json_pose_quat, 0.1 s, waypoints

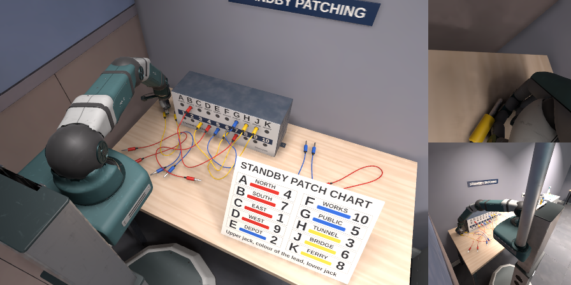R 667 242 0, -19 -24 -95, 79 53 -30, 0, tips 18 39 106, 19 50 107, 7 44 68. Base. Camera -149 -433 963, 58 30 -76, 42 -91 -5
{"arm": {"position": [0.667, 0.242, 0.000], "rotation": [0.029, -0.459, -0.874, 0.154], "gripper": 0.000, "thumb": [0.018, 0.039, 0.106], "index": [0.019, 0.050, 0.107], "middle": [0.007, 0.044, 0.068]}, "base": [0.000, 0.000, 0.000]}

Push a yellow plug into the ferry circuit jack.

{"arm": {"position": [0.654, 0.258, 0.000], "rotation": [0.034, -0.468, -0.869, 0.154], "thumb": [0.020, 0.053, 0.098], "index": [0.022, 0.038, 0.099], "middle": [0.007, 0.044, 0.069]}}
